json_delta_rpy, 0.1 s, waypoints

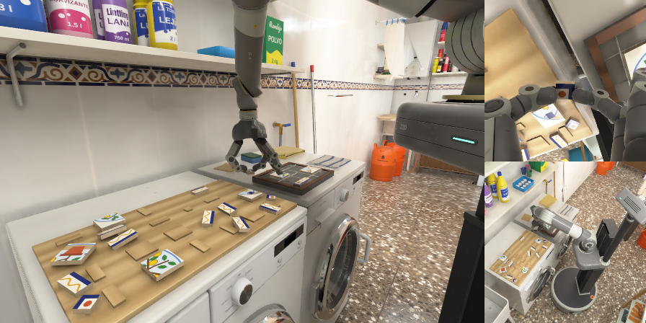R 437 -404 70, -2 -1 -100, -94 -33 3, 19, tips 0 -22 158, 30 105 172, 0 20 160, -30 95 175. Base. Camera 425 402 324, 5 -96 -27, -100 -4 -1

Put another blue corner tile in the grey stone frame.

{"arm": {"position": {"x": -51.7, "y": -67.3, "z": 4.3}, "rotation": {"roll": 0.1, "pitch": 0.0, "yaw": 8.8}, "grip": 0.03, "thumb": {"thumb_x": 0.0, "thumb_y": 6.1, "thumb_z": -3.1}, "index": {"index_x": 0.0, "index_y": 3.0, "index_z": -1.8}, "middle": {"middle_x": 0.0, "middle_y": -9.7, "middle_z": -4.3}, "ring": {"ring_x": 0.0, "ring_y": -0.4, "ring_z": 0.2}}}
